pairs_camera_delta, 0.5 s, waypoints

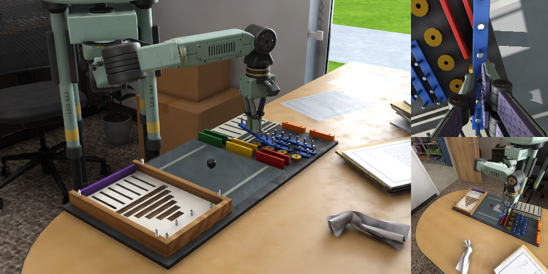R 141 -33 1403, 0 91 42, -87 21 -45, 4. Base. Camera 668, -1 -91 -42

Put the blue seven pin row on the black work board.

position x=+125 y=-29 z=+101 rotation rx=-0.3 ry=-19.0 rz=-9.3 grip=-4 | base forward=+0 left=+0 turn_left=+0.0
